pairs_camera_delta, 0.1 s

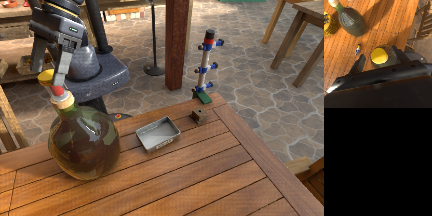R -252 -77 384, -36 91 23, -80 -42 42, 80. Camera 588, -1 -69 -72

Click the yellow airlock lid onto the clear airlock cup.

position x=+3 y=-6 z=-2 rotation rx=+0.0 ry=+0.1 rz=+0.1
